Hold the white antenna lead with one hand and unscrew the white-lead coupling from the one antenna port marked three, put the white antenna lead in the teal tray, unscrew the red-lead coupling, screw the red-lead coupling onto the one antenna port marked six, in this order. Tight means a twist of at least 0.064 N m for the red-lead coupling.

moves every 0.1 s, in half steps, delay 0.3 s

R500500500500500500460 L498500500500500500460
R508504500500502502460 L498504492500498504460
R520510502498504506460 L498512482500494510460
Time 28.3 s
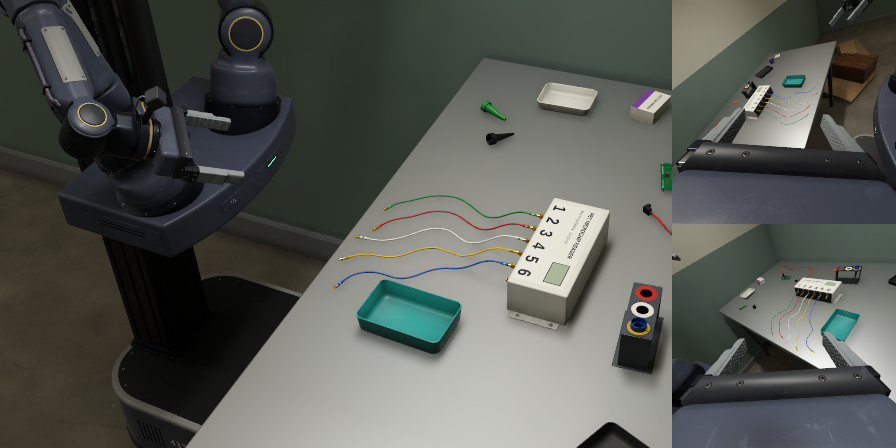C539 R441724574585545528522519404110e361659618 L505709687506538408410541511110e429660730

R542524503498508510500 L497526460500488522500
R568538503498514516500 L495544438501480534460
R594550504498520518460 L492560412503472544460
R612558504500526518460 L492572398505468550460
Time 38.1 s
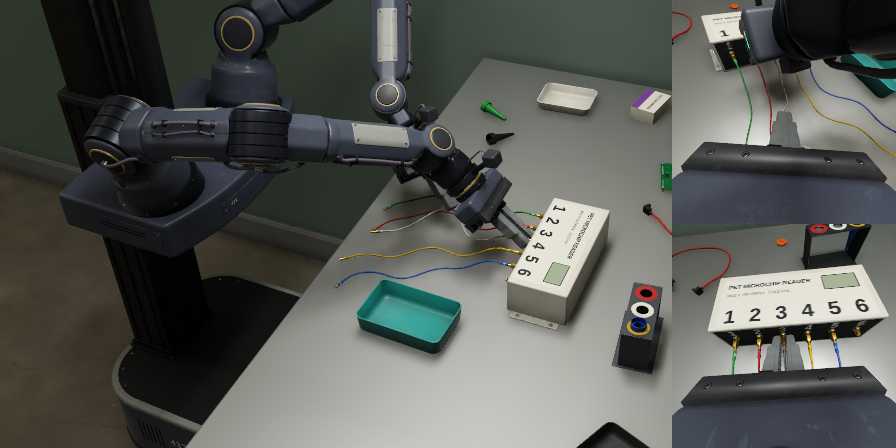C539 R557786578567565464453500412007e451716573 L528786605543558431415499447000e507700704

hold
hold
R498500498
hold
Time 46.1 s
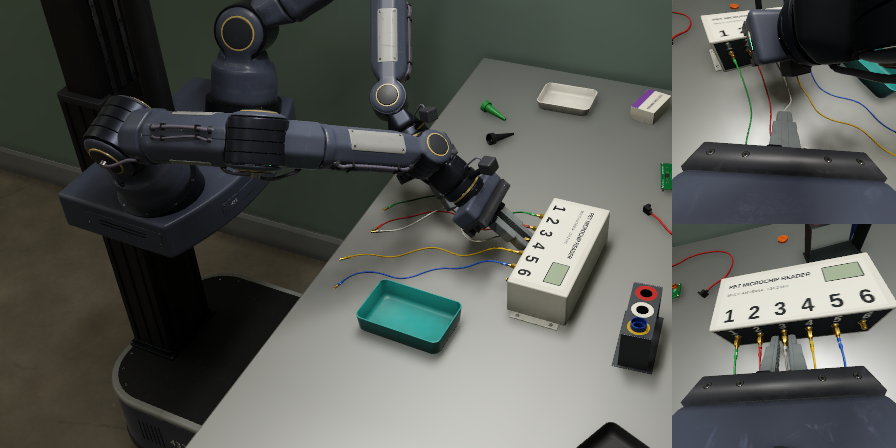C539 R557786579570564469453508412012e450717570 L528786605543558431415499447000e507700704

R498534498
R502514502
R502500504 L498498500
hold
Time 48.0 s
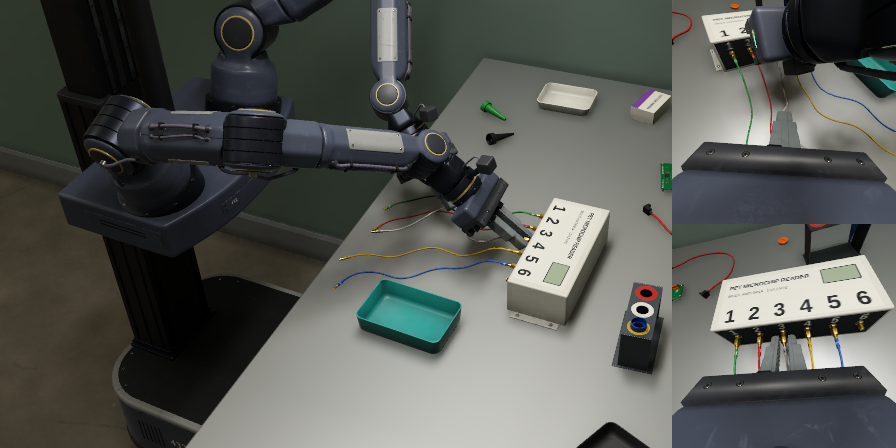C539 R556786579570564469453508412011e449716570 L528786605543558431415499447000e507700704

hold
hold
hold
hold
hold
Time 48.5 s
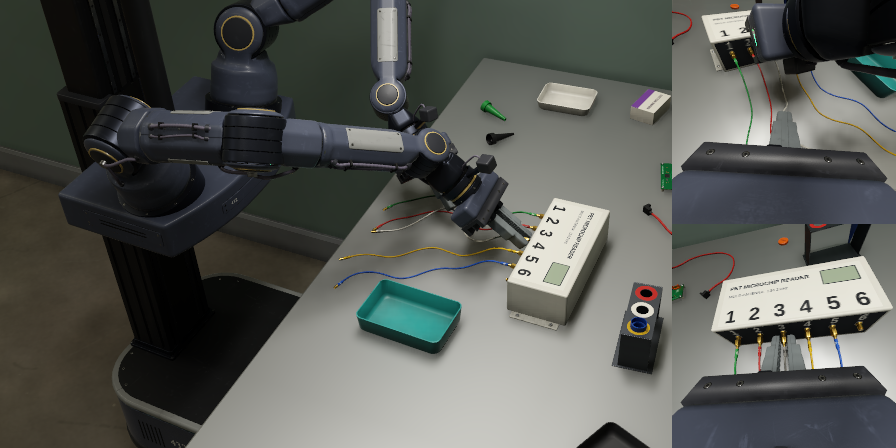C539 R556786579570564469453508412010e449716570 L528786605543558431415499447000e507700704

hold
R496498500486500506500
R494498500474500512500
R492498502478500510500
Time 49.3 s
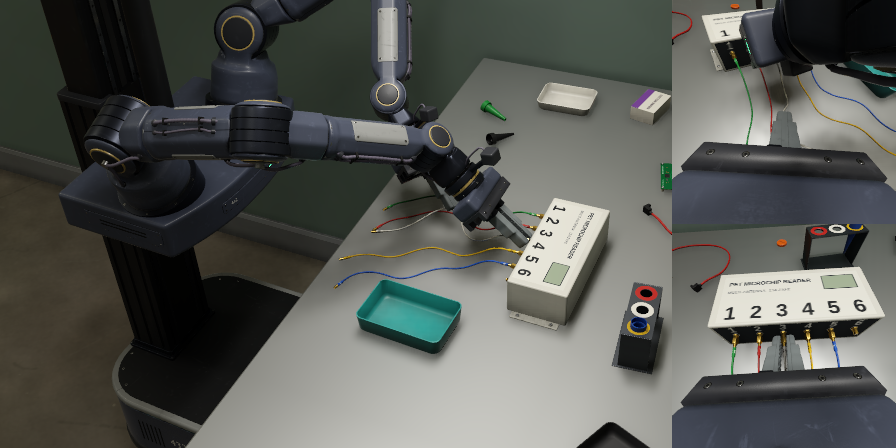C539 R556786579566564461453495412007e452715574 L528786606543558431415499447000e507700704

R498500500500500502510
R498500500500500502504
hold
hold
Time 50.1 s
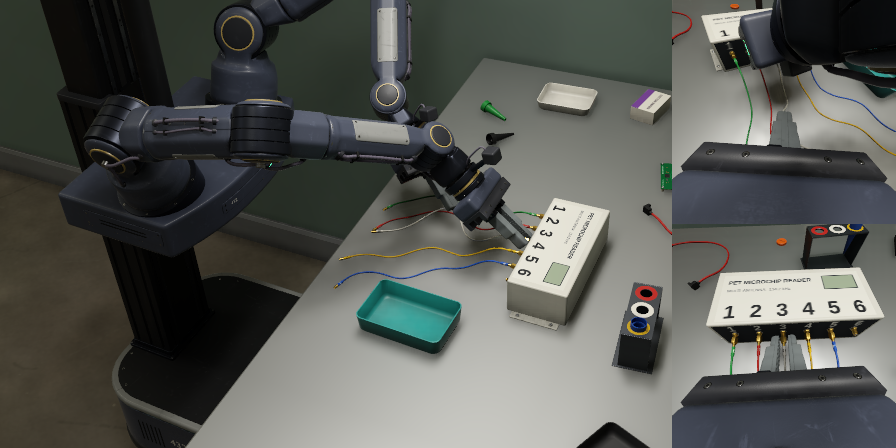C539 R556787579566564461453494412011e452715574 L528786605543558431415499447000e507700704

R500498498508500496500
hold
R498498502
R498498500
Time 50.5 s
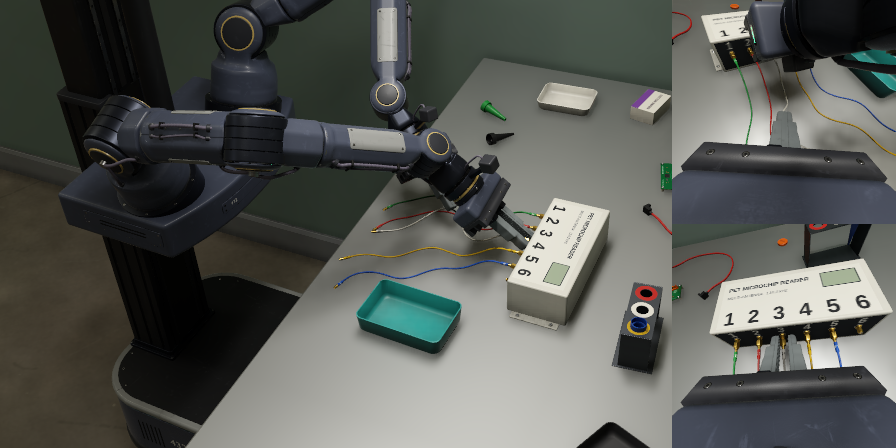C539 R557786578570564469453508412011e450716570 L528786605543558431415499447000e507700704

R494498494
R490502490
R490514492
R494528496
R500526506
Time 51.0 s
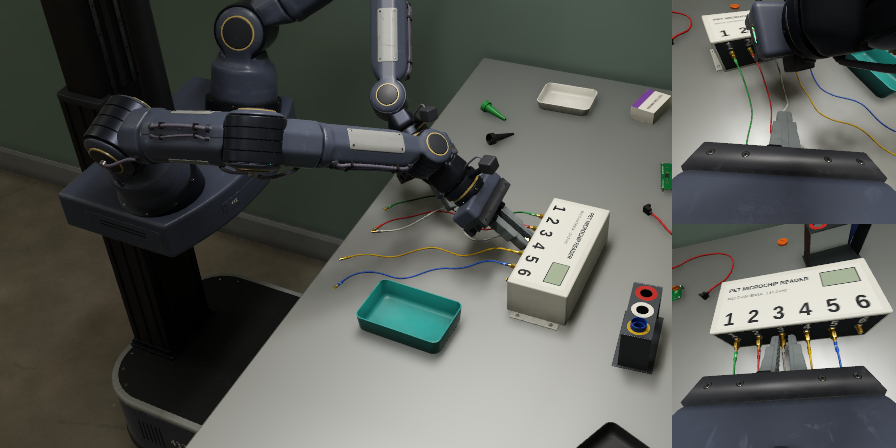C539 R557786578570564469454508412012e449716570 L528786605543558431415499447000e507700704

R506510516
R506482516
R500460508
R498462500
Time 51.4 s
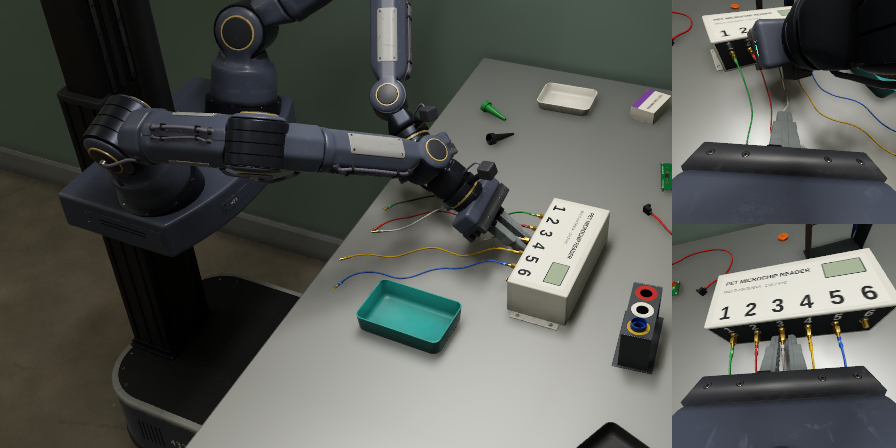C539 R557790579570564469454508412011e450718570 L528786605543558431415499447000e507700704

R494480496
hold
R496498498
hold
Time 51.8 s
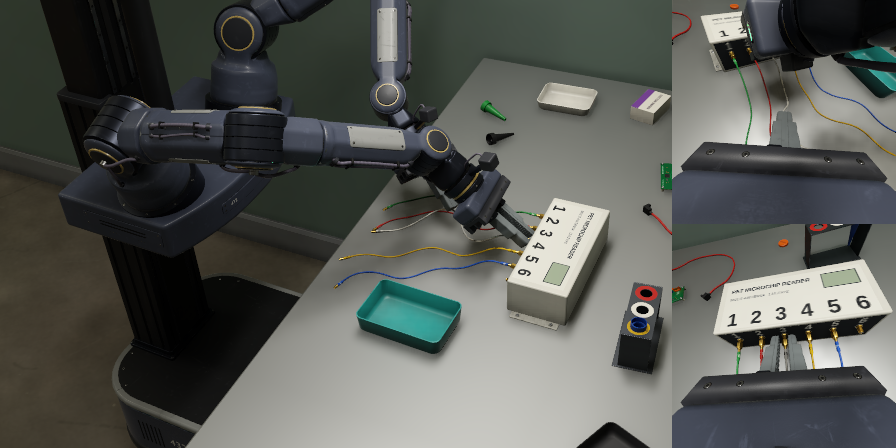C539 R557785579570564469453508412012e449716571 L528786605543558431415499447000e507700704

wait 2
R496504502
R496508502500500500489
R496508502
hold
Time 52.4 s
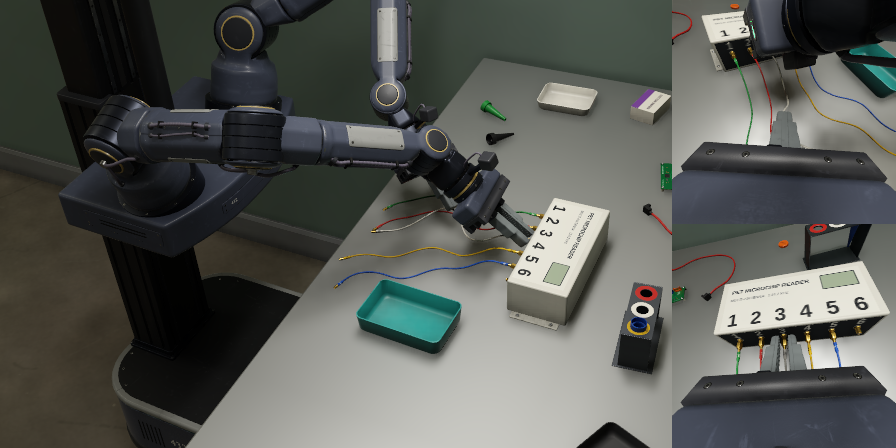C539 R557785579570564469453508412011e449715570 L528786605543558431415499447000e507700704

hold
hold
hold
hold
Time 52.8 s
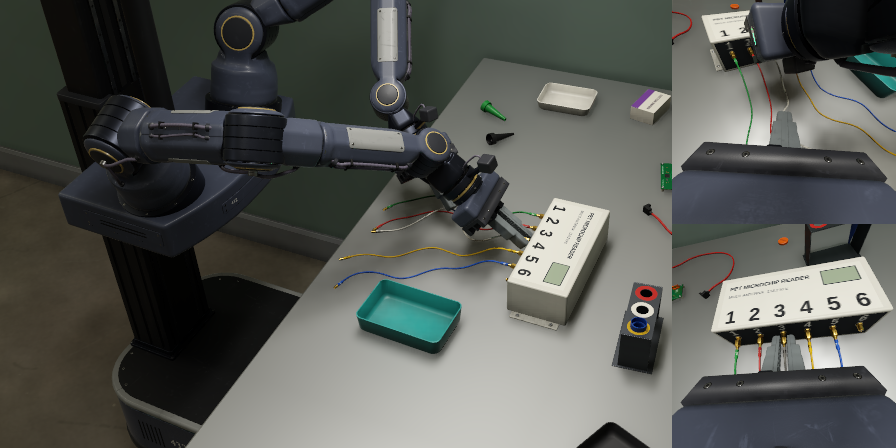C539 R557786579570564469453508412009e449716570 L528786605543558431415499447000e507700704

hold
R496498500486500506500
R494498502474500512500
R494498502478500510500
R494498502492500504500
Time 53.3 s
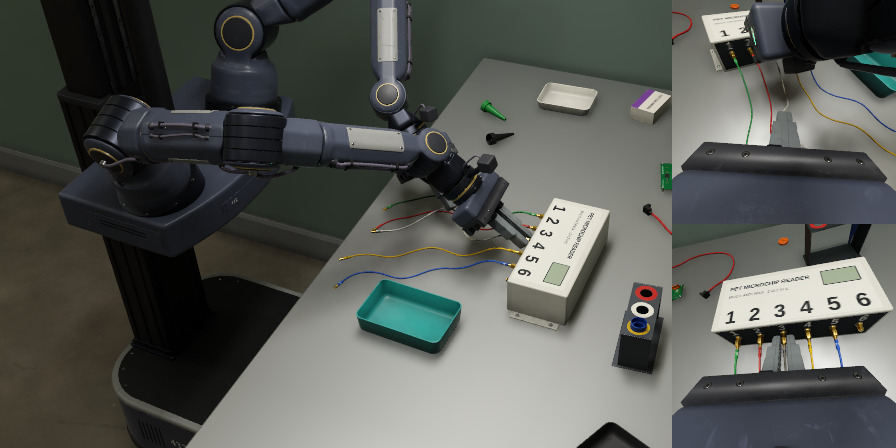C539 R557786579570564469453507412008e449716570 L528786605543558431415499447000e507700704

hold
hold
R496498502
R498498500500500500510
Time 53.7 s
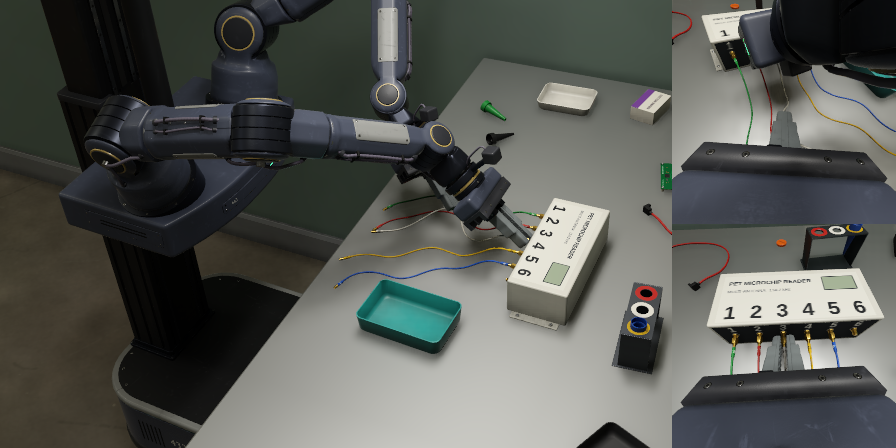C539 R557786579566564461453494412007e452715574 L528786605543558431415499447000e507700704

R498498500500500500504
hold
hold
hold
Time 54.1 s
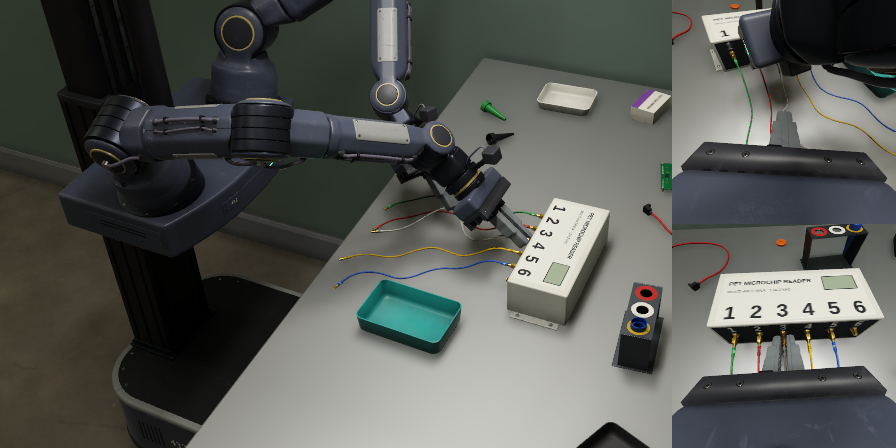C539 R557786579566564461453494412007e452715575 L528786605543558431415499447000e507700704

hold
R500498500502500498500
R502498500514500494500
R504496498526500488500
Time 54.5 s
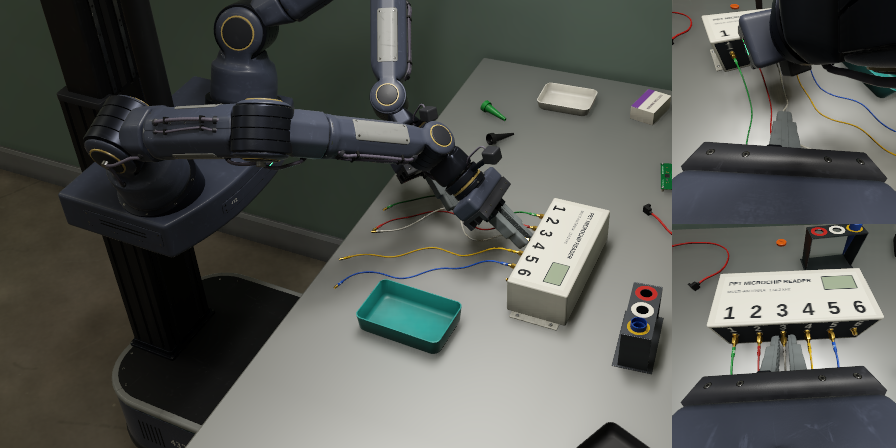C539 R556786579566564461453494412011e452715575 L528786605543558431415499447000e507700704

R502496498520500490500
hold
hold
R498498500
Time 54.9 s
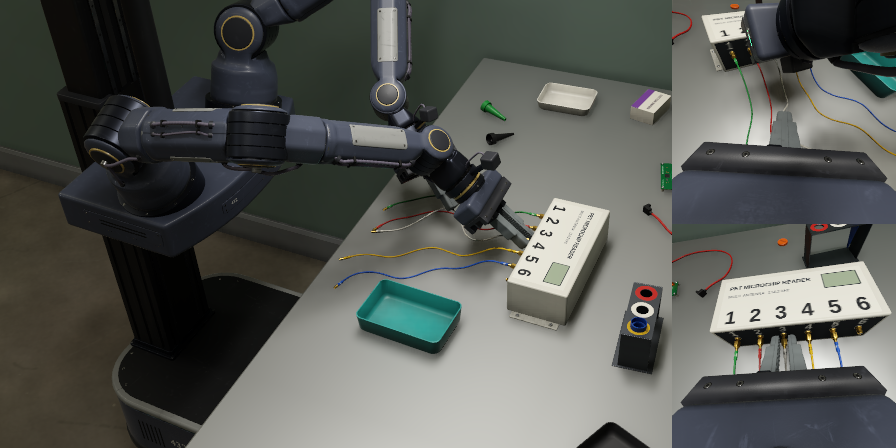C539 R557786579569564466453504412011e450716572 L528786605543558431415499447000e507700704

hold
hold
hold
R498498498
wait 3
R492500496
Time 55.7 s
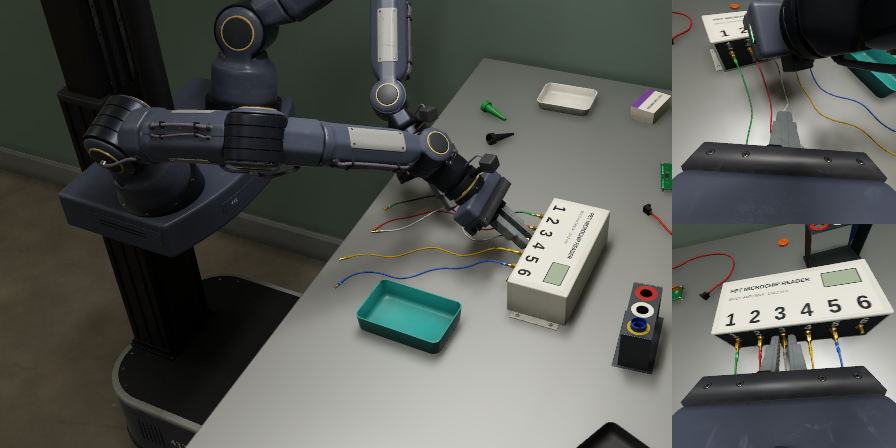C539 R557786578570564469453508412011e450716571 L528786605543558431415499447000e507700704

R488502490
R490516492
R494528494
R500526506
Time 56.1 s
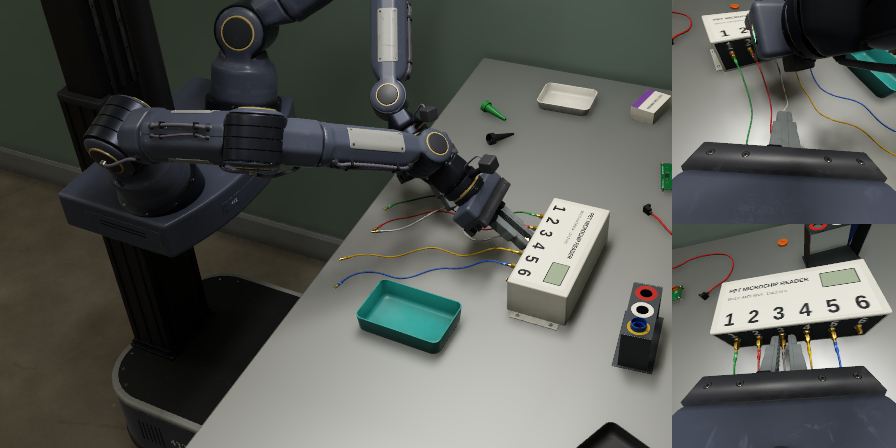C539 R557786578570564469454508412012e449716570 L528786605543558431415499447000e507700704

R506510514
R506484514
R500460506
R496462500
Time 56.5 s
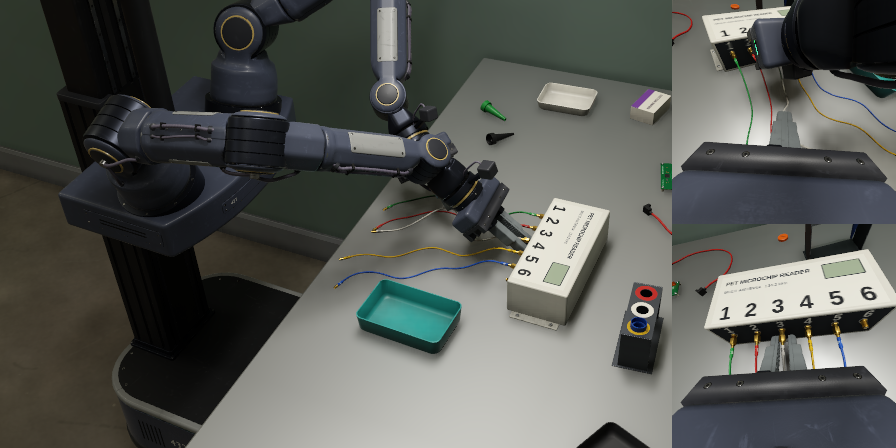C539 R557790579570564469453508412011e450718570 L528786606543558431415499447000e507700704

R494480496
R494492496
hold
hold
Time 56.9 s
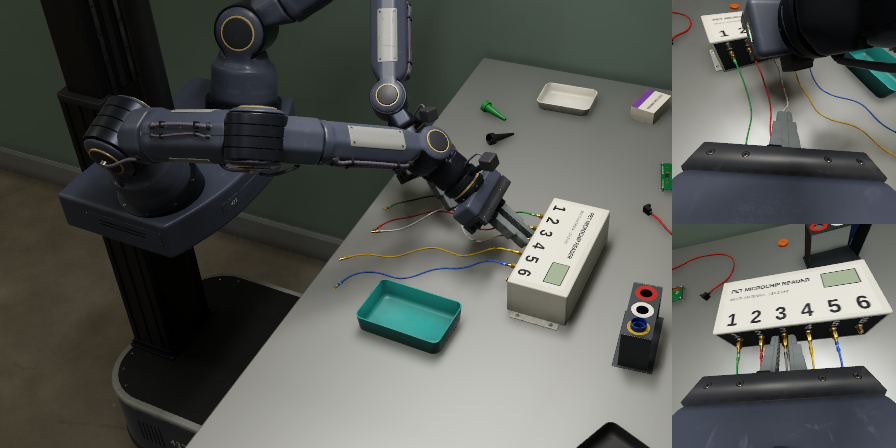C539 R557786579570564468453508412012e450716571 L528786605543558431415499447000e507700704

hold
R498504500
R496508502500500500489
R496508502
hold
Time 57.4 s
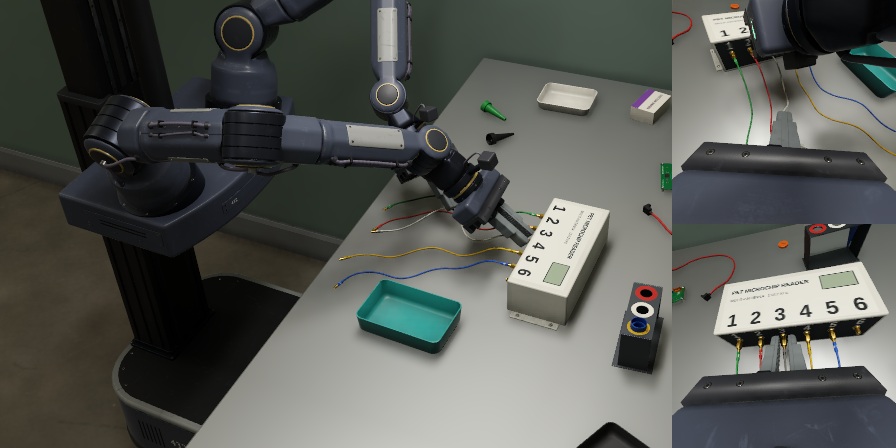C539 R557785578570564469453508412011e449715570 L528786605543558431415499447000e507700704

hold
hold
hold
hold
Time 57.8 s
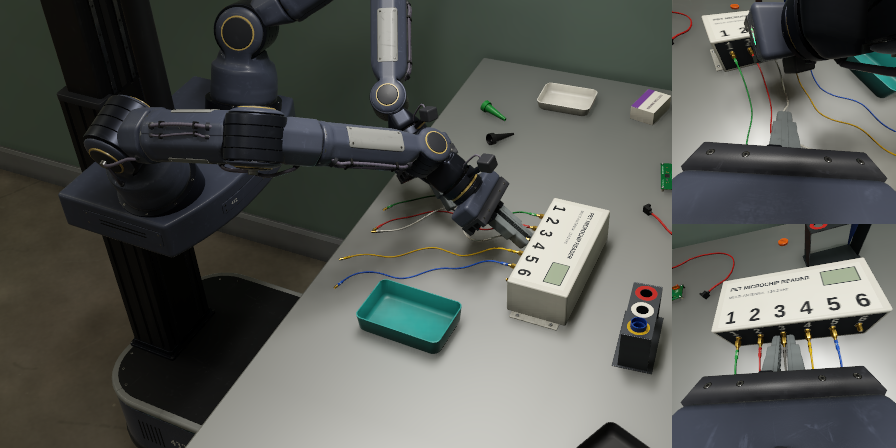C539 R557786579570564469453508412008e449716570 L528786605543558431415499447000e507700704

hold
R496498500488500506500
R494498500476500512500
R492498500478500510500
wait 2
R494498500
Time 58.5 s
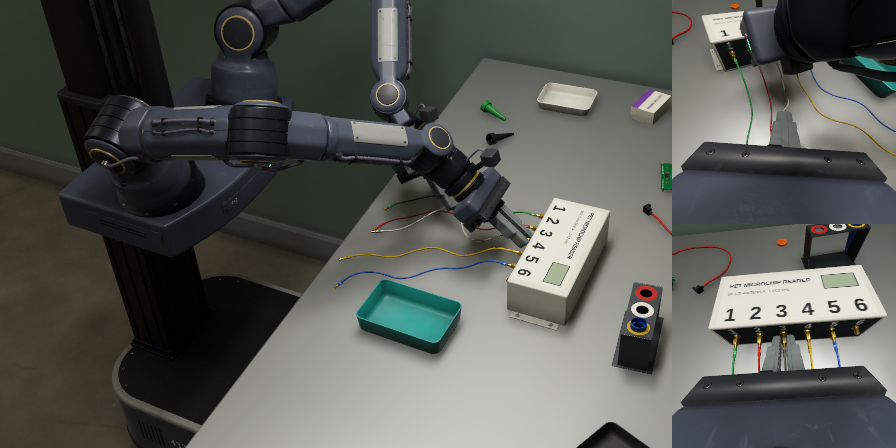C539 R557786579567564462453496412008e451715573 L528786605543558431415499447000e507700704

R496498500
R498498498500500502510
R498498498500500502504
hold
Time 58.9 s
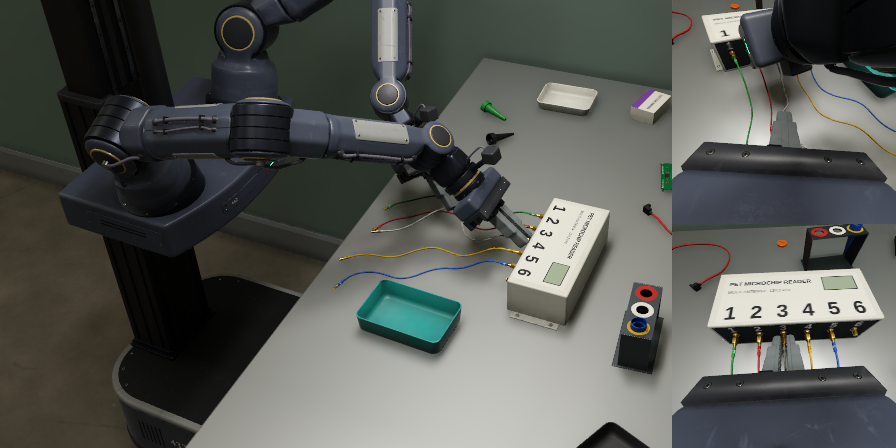C539 R557786579566564461454495412007e452715574 L528786605543558431415499447000e507700704

hold
hold
hold
R500498502502500498500
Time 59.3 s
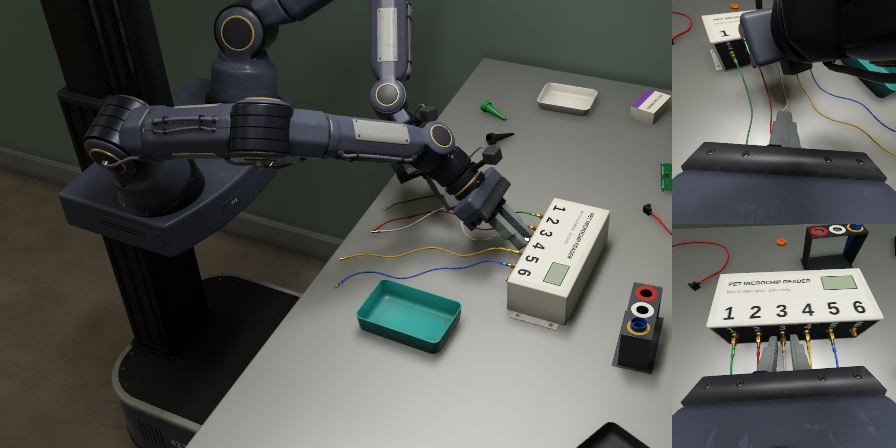C539 R556786578566565461454494412017e452715574 L528786605543558431415499447000e507700704

R502498500514500492500
R502498498524500488500
R500498496520500490500
hold
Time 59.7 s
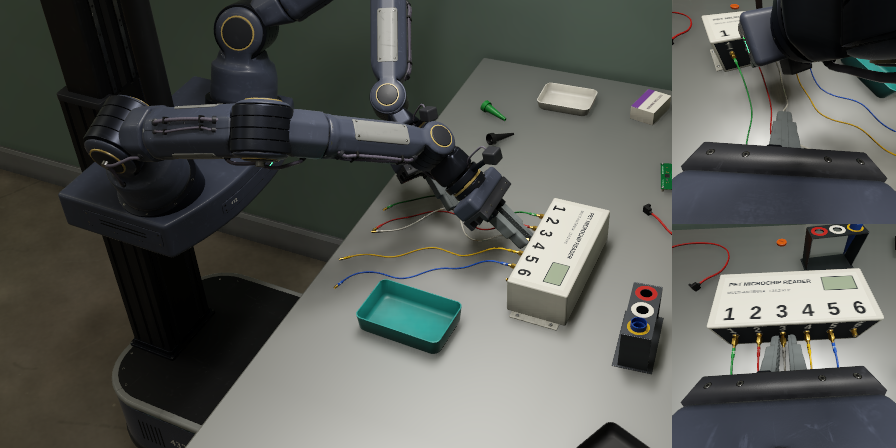C539 R557786579566564462454496412011e452715574 L528786605543558431415499447000e507700704

hold
hold
hold
R494500494
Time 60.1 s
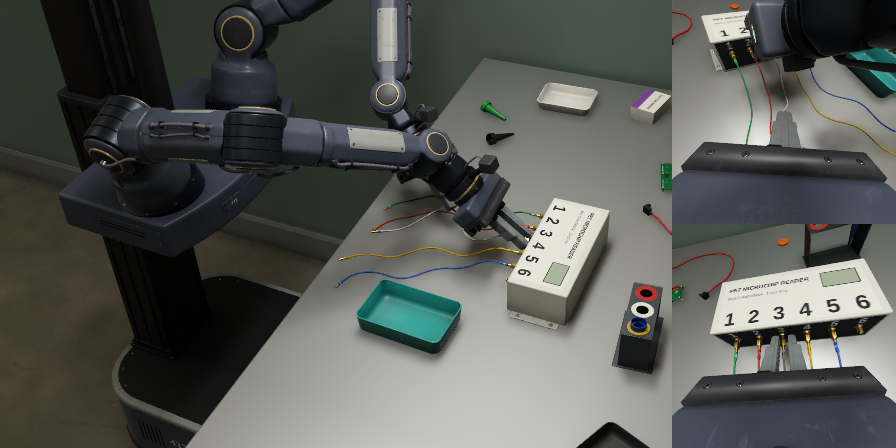C539 R557786578570564469454508412011e449716570 L528786605543558431415499447000e507700704

R490502490
R490516492
R494528494500502500500
R500526506
R506510514
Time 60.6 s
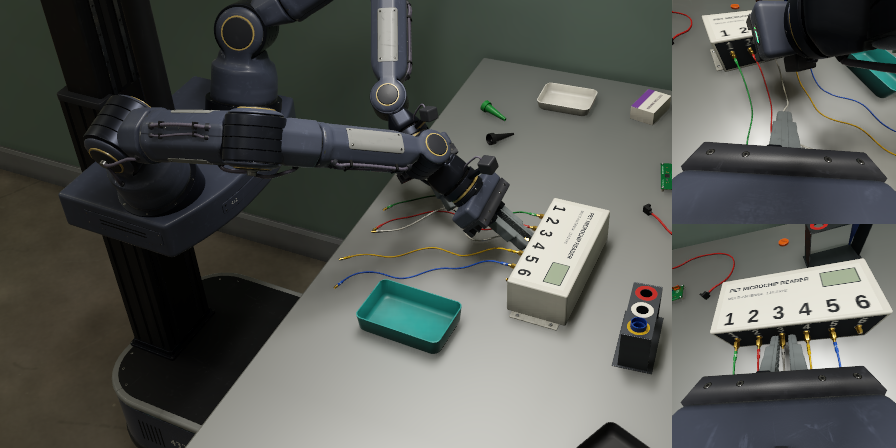C539 R557786578570564470454508412012e449716570 L528786606543558431415499447000e507700704

R506484514
R500460506
R496462500
R494478496
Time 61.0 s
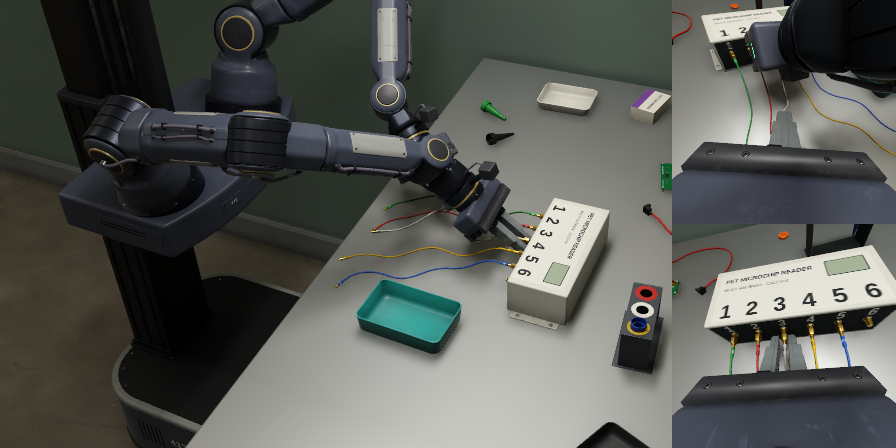C539 R557790579570564469453508412012e451718571 L528786605543558431415499447000e507700704

R494492496
hold
hold
hold
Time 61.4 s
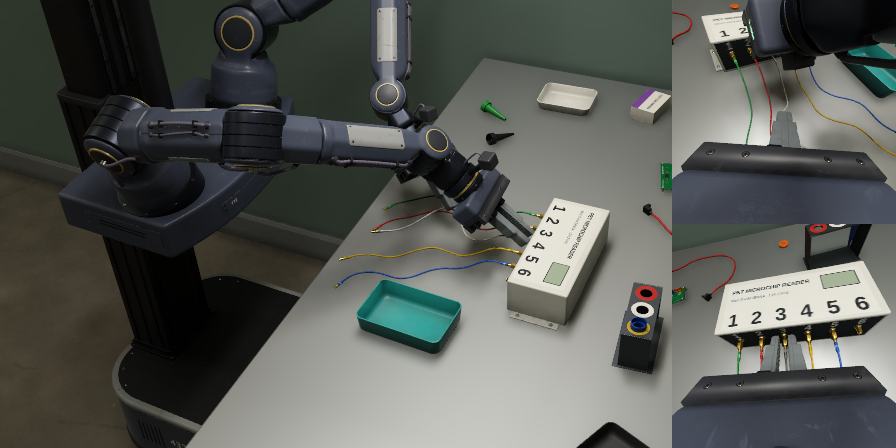C539 R557785579570564469453508412011e449715571 L528786605543558431415499447000e507700704

R498504500
R496508502500500500489
R496508502
hold
hold
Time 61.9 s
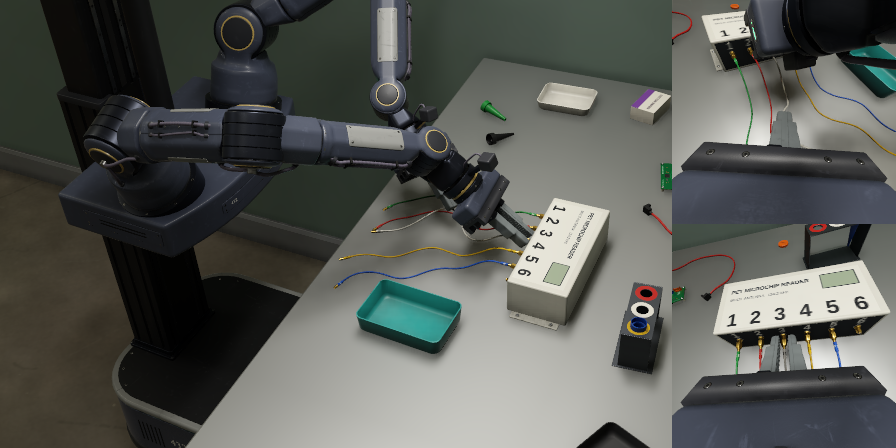C539 R557786578570564469453508412011e449715570 L528786605543558431415499447000e507700704

hold
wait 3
R496498500486500506500
R494498500474500512500
R494498500478500510500
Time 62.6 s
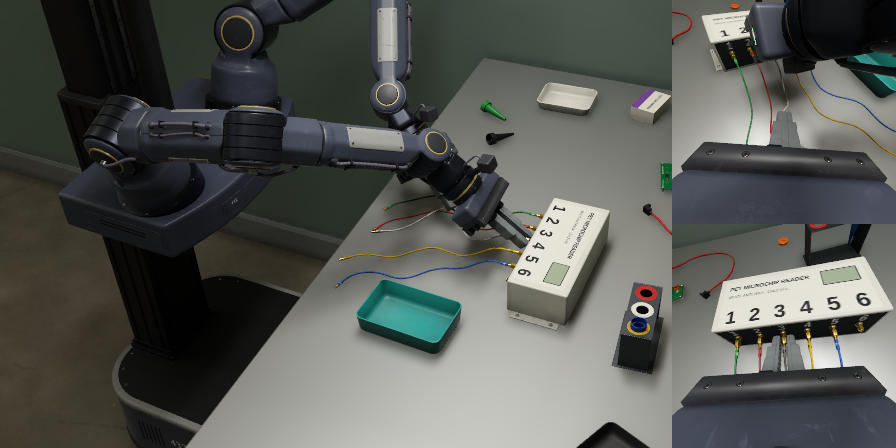C539 R557786579570564469453508412008e449716570 L528786605543558431415499447000e507700704

hold
R494498500498500502500
hold
hold
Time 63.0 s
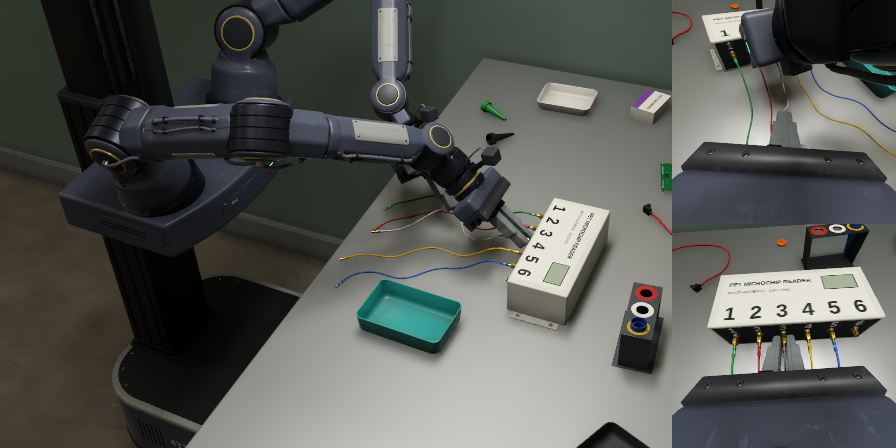C539 R557786579566564461453495412008e452715574 L528786606543558431415499447000e507700704

R496498500
R498498498500500500510
R498498498500500500504
hold
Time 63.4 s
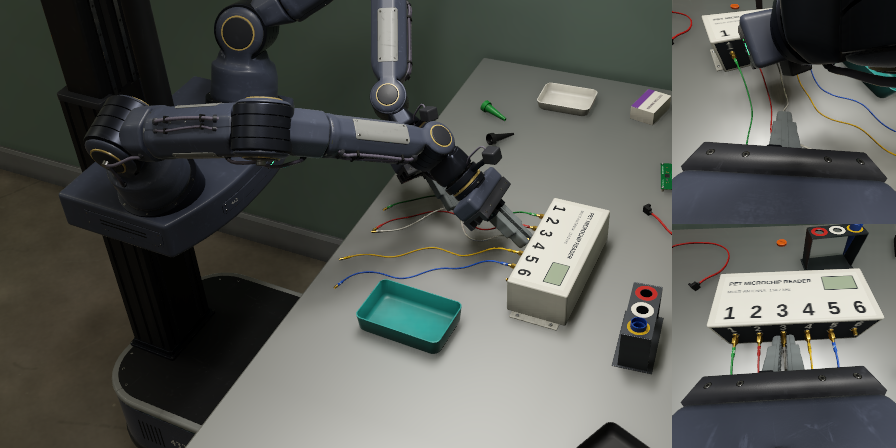C539 R557786579566564461453494412007e452715575 L528786606543558431415499447000e507700704

hold
hold
hold
R500498502504500498500
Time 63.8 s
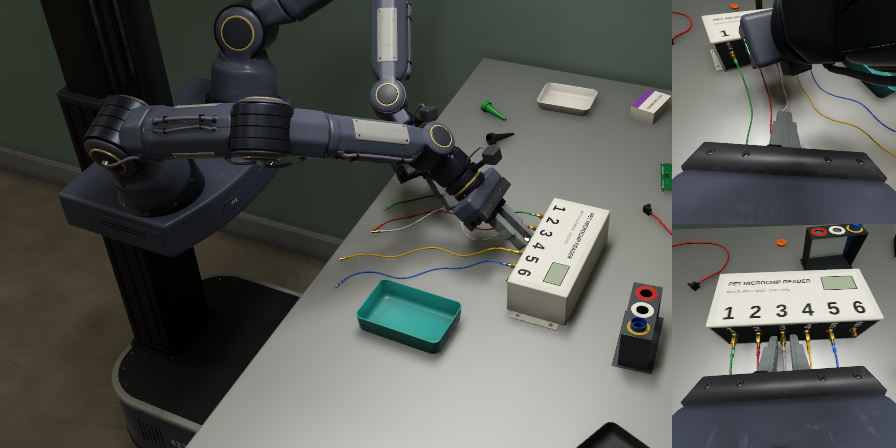C539 R556786578566564461453494412017e452715575 L528786605543558431415499447000e507700704

R502498500514500492500
R502498498524500488500
R500498498520500490500
R500496500
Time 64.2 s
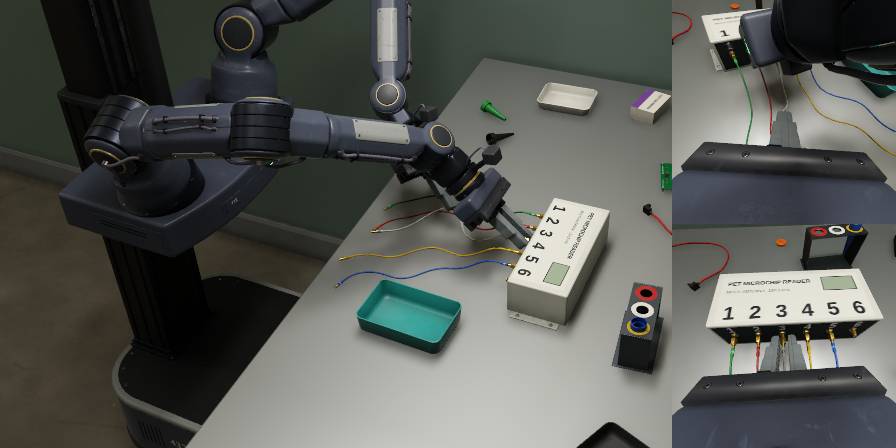C539 R557786578566564461453495412011e452715575 L528786605543558431415499447000e507700704

hold
R498498500500500500500
hold
R494500494
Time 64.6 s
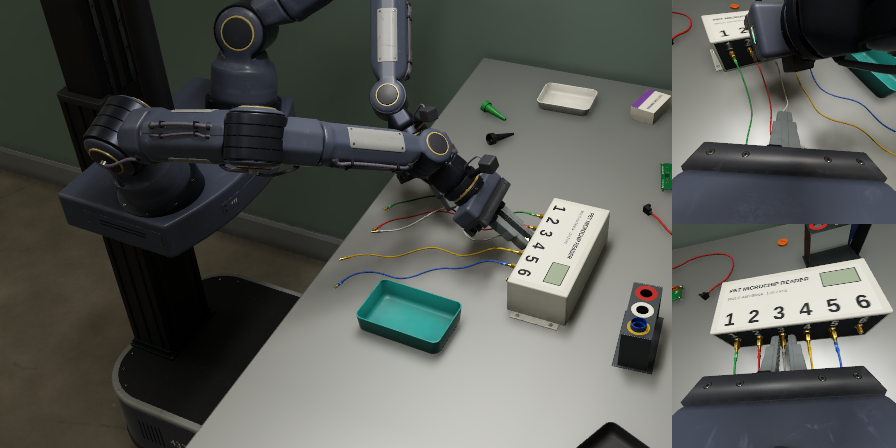C539 R557786578570564469453508412011e450716571 L528786605543558431415499447000e507700704

R490502490
R490516492
R492528496
R500526506
R506510514
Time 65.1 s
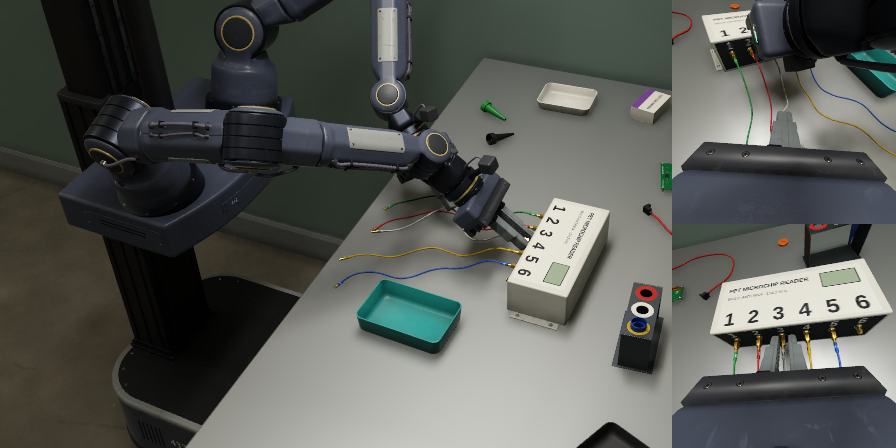C539 R557786578571564469454508412012e449716570 L528786606543558431415499447000e507700704

R506484514
R500460506
R496460500
R494478496
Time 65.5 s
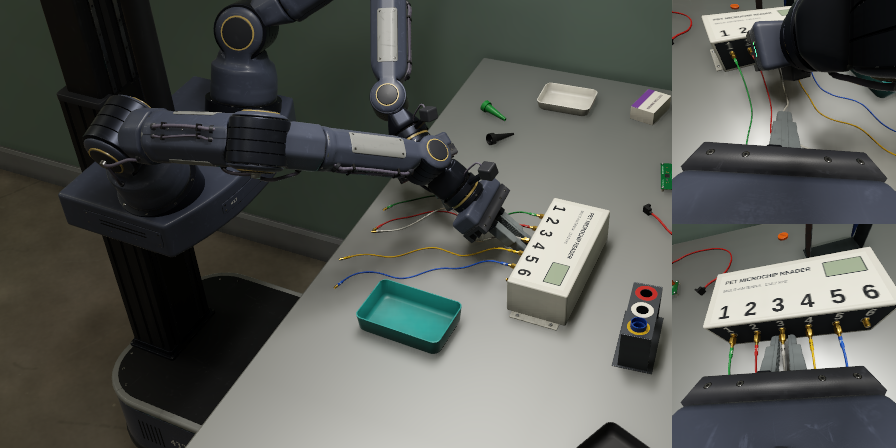C539 R557790579570564469453508412011e451718571 L528786605543558431415499447000e507700704

R496492496
R496500496
hold
hold
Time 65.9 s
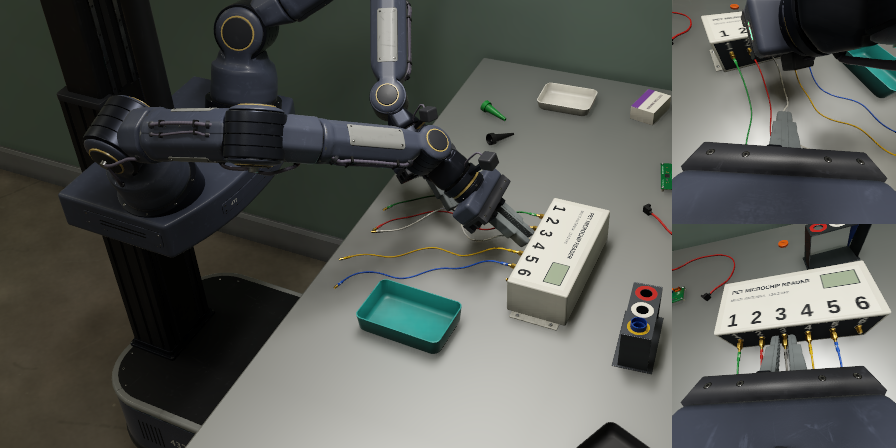C539 R557785579570564469453508412011e449715571 L528786605543558431415499447000e507700704

R498502502e502512496
R496506502500500500489
R496508502
hold
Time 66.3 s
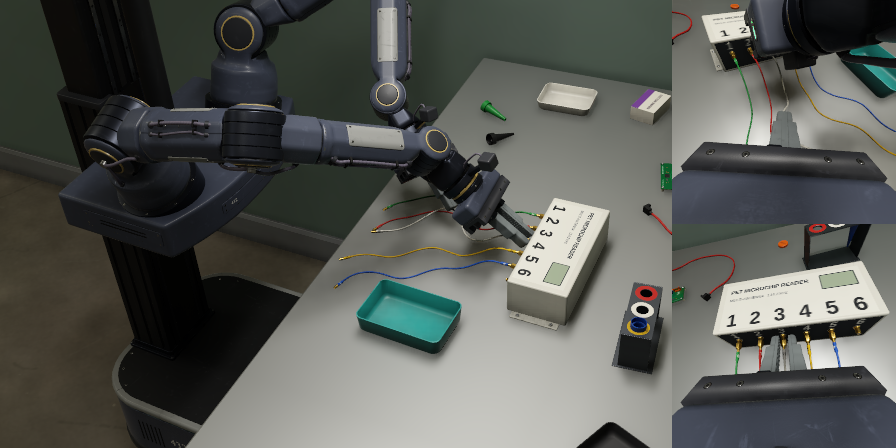C539 R557785578570564469453508412011e449715571 L528786605543558431415499447000e507700704

hold
hold
hold
hold
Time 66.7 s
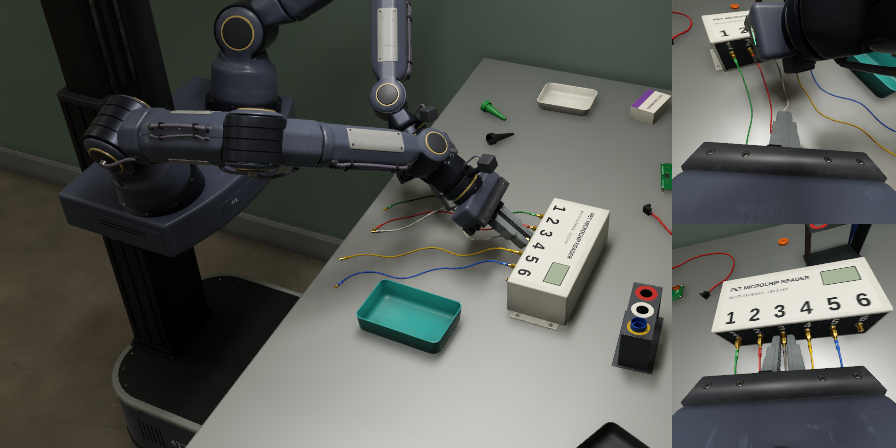C539 R557786579570564469453508412008e449716570 L528786605543558431415499447000e507700704

hold
R496498500486500506500
R494498500474500512500
R492498500478500510500
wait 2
R494498500
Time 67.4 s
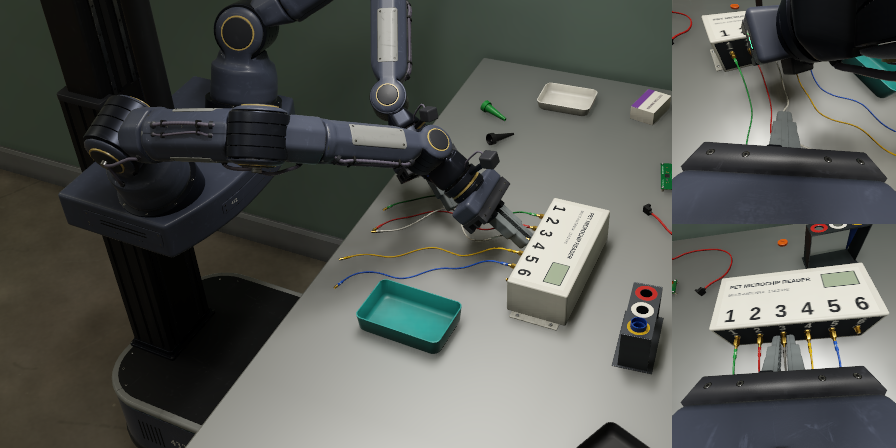C539 R557786579568564463453499412008e451716573 L528786605543558431415499447000e507700704

R496498500
R498498500500502502510
R498498498500502502504
hold
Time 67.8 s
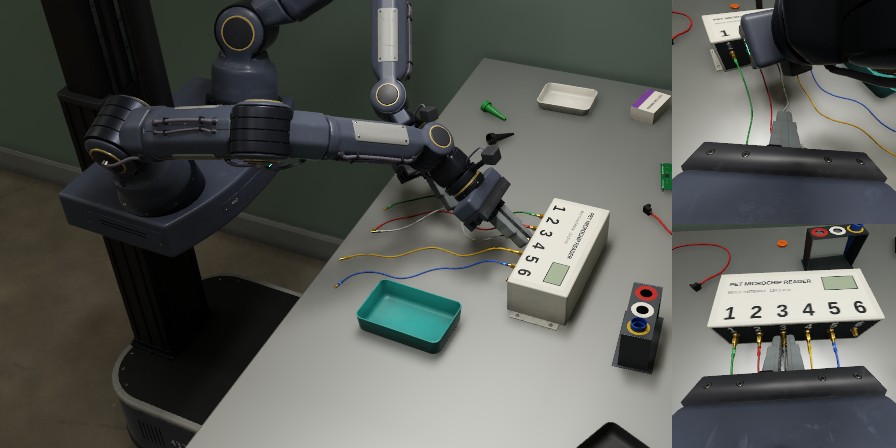C539 R557786579567564461454495412007e452715574 L528786605543558431415499447000e507700704

R498498498500500500500
R498498500502500498500
R502498500514500492500
R504498500524500488500
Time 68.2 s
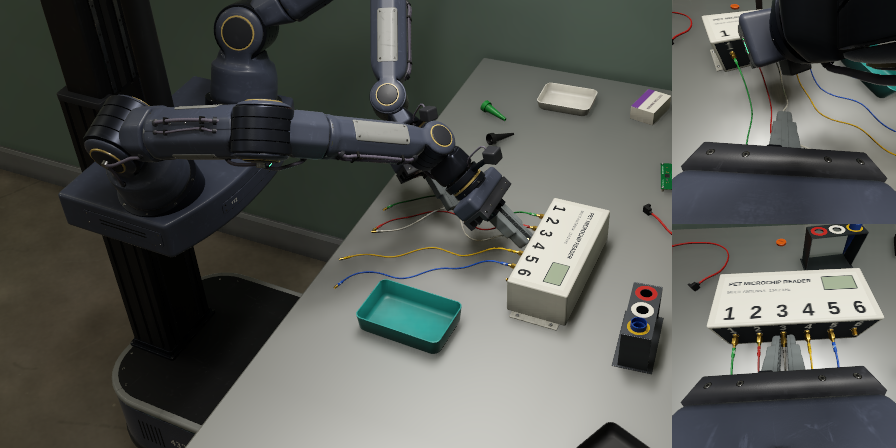C539 R557786578566564461453494412016e452715574 L528786606543558431415499447000e507700704

R502498498520500490500
hold
hold
hold
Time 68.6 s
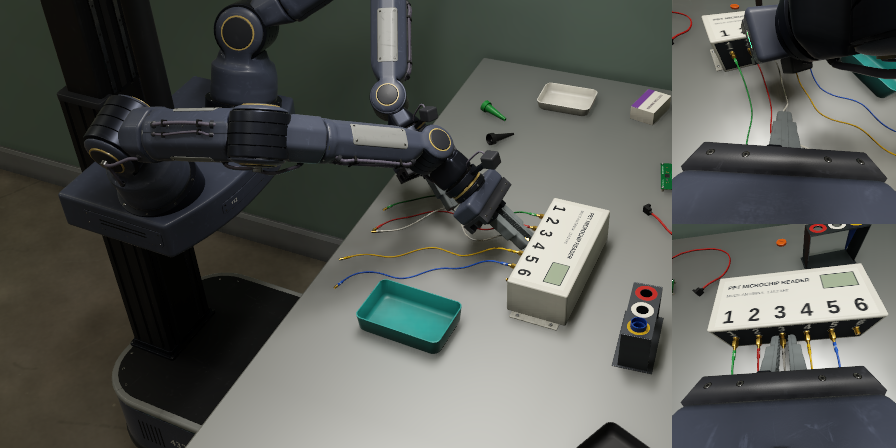C539 R557786578569564466453504412011e450716572 L528786605543558431415499447000e507700704

hold
R494498494
R490502490
R490514490
R494528494
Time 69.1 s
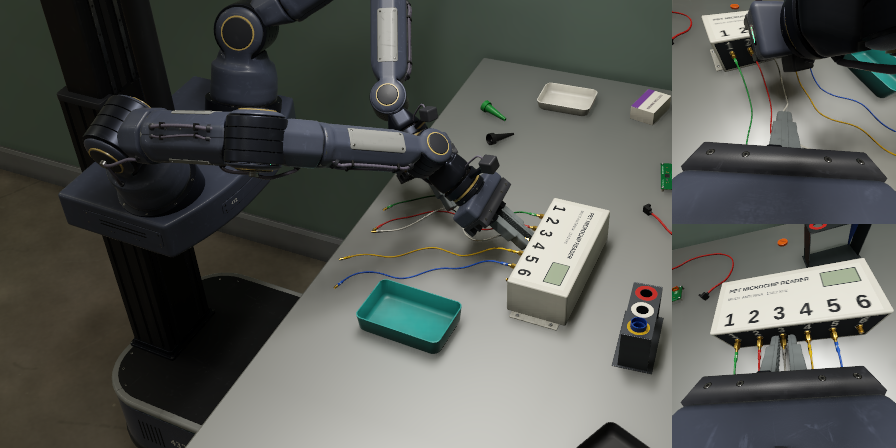C539 R557786578570564469453508412011e450716570 L528786605543558431415499447000e507700704

R500526506
R506510514
R504484514
R500460506
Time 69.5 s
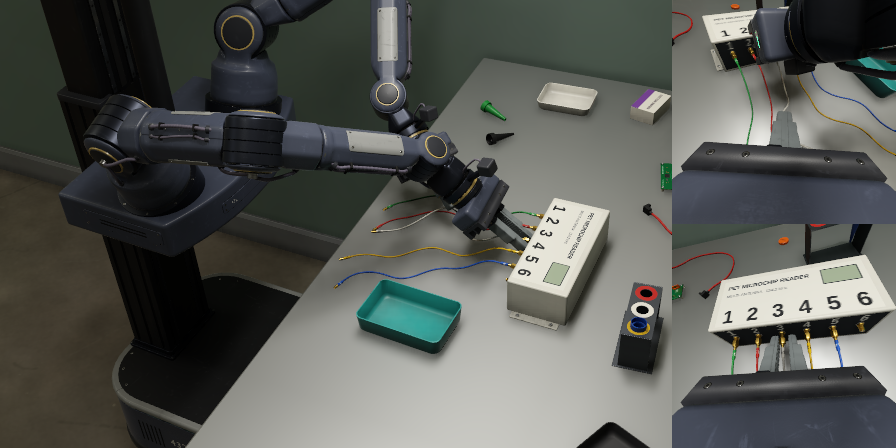C539 R557788578571564470454509412012e449717569 L528786606543558431415499447000e507700704

R496464500
R494480496
R494492496
hold
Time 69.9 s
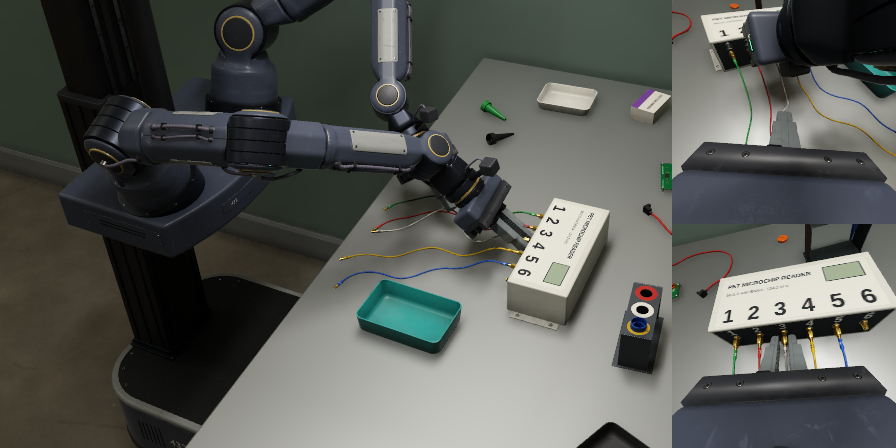C539 R557787579570564468453508412012e450717571 L528786605543558431415499447000e507700704

hold
R498504502524500488503
R498508504548500475500
R496508500561500469500
